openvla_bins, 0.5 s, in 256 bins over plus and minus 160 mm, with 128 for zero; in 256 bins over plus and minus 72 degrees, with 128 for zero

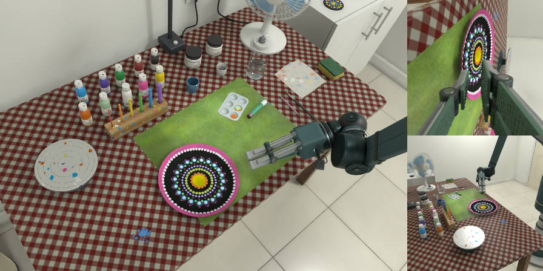R 164 79 1028, -92 36 14, -30 -45 -84, 21. Camera 948, 9 -56 -82

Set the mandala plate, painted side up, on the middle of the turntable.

129 129 129 128 128 128 32
